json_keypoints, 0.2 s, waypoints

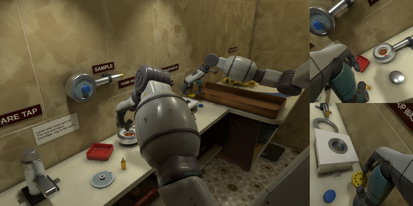R 792 -398 867, 7 -9 -99, 78 63 0, 26, tips 24 26 134, 25 89 135, 9 56 80. L 687 282 953, -1 1 -100, -100 -1 1, 19, tips 24 -30 133, 25 -86 136, 8 -54 93. Camera 226 749 1348, 55 -73 -39, -80 -60 -2
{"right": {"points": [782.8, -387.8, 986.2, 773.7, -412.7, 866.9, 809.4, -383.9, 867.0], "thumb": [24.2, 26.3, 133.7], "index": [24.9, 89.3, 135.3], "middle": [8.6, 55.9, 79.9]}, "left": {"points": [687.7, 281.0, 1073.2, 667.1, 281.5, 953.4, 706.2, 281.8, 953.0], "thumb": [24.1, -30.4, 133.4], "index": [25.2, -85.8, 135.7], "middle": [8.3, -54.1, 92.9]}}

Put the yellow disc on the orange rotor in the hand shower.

{"right": {"points": [782.0, -302.5, 1036.3, 778.2, -322.0, 916.9, 801.8, -302.6, 916.9], "thumb": [24.6, 32.3, 132.2], "index": [25.7, 84.4, 133.9], "middle": [8.6, 55.9, 79.7]}, "left": {"points": [687.9, 281.3, 1072.8, 667.0, 281.8, 953.0, 706.7, 282.1, 952.7], "thumb": [24.2, -30.5, 133.4], "index": [25.2, -85.8, 135.6], "middle": [8.4, -54.0, 91.4]}}
